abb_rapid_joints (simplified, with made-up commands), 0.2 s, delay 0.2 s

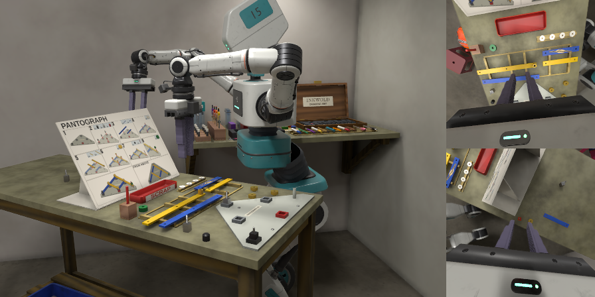R joints 130 20 -123 71 -42 75 -30, 555 -92 215, 10 25 -96, 92 -38 0, 35. L joints -12 121 20 108 -59 87 -13, 379 389 168, 0 0 -100, -63 -78 0, 27. Torso joints 201. Base. Camera 432 1551 435, -14 -97 -22, -99 15 -2
T_ROB_R: MoveAbsJ [129.6,20.5,-122.6,70.5,-42.5,75.3,-29.6], v10, fine, tool0;
T_ROB_R: g_MoveTo 35.1;
T_ROB_L: MoveAbsJ [-11.7,121.2,20.2,107.8,-59.1,86.7,-13.2], v10, fine, tool0;
T_ROB_L: g_MoveTo 27.1;
Set_torso [200.7];
Set_base [0.0,0.0,0.0];

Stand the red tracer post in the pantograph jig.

T_ROB_R: MoveAbsJ [123.3,22.5,-127.1,80.0,-47.5,61.4,-27.4], v300, fine, tool0;
T_ROB_L: MoveAbsJ [-11.7,121.1,20.2,107.9,-59.2,86.7,-13.1], v10, fine, tool0;
Set_base [-0.2,0.0,0.0];
